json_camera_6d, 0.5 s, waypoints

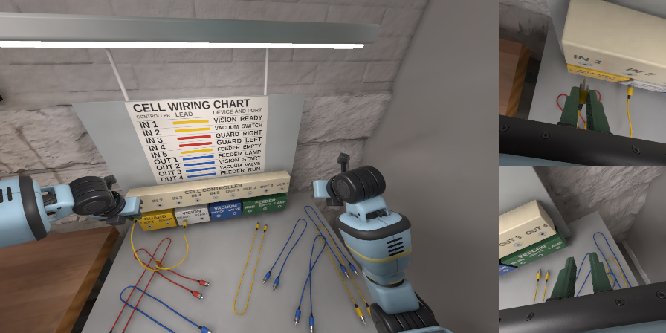R 238 89 564, 1 24 97, 100 1 -1, 21. L -397 174 578, -7 50 86, 98 -11 15, 13. Base. Head 0 34. Camera 641, 0 -83 -56
{"right": {"position": [0.238, 0.089, 0.564], "rotation": [0.010, -0.971, 0.241, 1.000, 0.008, -0.011], "gripper": 0.021}, "left": {"position": [-0.397, 0.174, 0.578], "rotation": [-0.174, -0.856, 0.486, 0.982, -0.114, 0.150], "gripper": 0.013}, "base": [0.000, 0.000, 0.000], "head": [0.000, 0.600]}

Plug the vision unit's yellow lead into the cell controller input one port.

{"right": {"position": [0.238, 0.089, 0.564], "rotation": [0.010, -0.971, 0.241, 1.000, 0.008, -0.011], "gripper": 0.021}, "left": {"position": [-0.406, 0.160, 0.597], "rotation": [-0.174, -0.856, 0.486, 0.982, -0.114, 0.150], "gripper": 0.000}, "base": [0.000, 0.000, 0.000], "head": [0.000, 0.601]}
